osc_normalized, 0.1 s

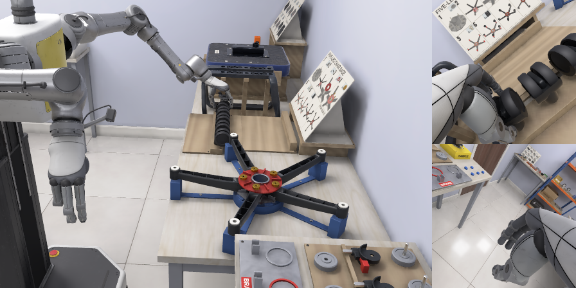R 364 -578 1093, 0 0 -100, 17 -99 0, 38, tips 14 24 134, 26 77 136, 7 78 135, -11 44 71. L 659 603 850, 14 -2 -99, -98 15 -15, 39, tips 13 -16 134, 16 -95 135, 6 -47 80, -11 -43 72. Base. Camera 640 -1289 1620, 0 89 -46, 100 2 4

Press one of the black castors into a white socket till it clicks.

[0.000, 0.000, 0.000, 0.000, 0.000, 0.000, 0.28, 0.000, 0.000, 0.000, 0.000, 0.000, 0.000, 0.000, 0.000, 0.000, 0.000, 0.000, 0.000, 0.000, 0.000, 0.000, 0.000, 0.000, 0.000, 0.32, -0.001, -0.031, -0.003, 0.000, 0.050, 0.000, 0.000, 0.000, 0.000, 0.000, 0.000, -0.010, 0.000, 0.000, 0.000]
